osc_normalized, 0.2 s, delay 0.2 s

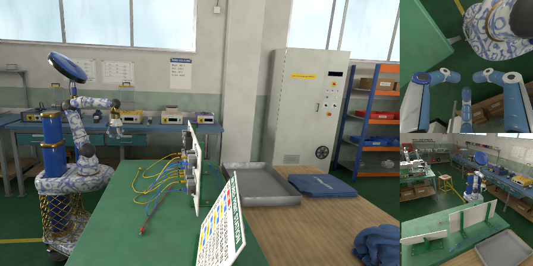R 264 24 152, 0 0 -100, -49 87 0, 26, tips 0 -21 133, 18 11 133, -18 11 133. Base. Camera 704 -1729 647, 9 97 -24, 100 -8 4

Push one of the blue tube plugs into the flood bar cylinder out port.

[0.000, 0.000, 0.000, 0.000, 0.000, 0.000, 0.64, 0.000, 0.000, 0.000, 0.000, 0.000, 0.000, 0.000, 0.000, 0.000, 0.002, 0.119, -0.110]
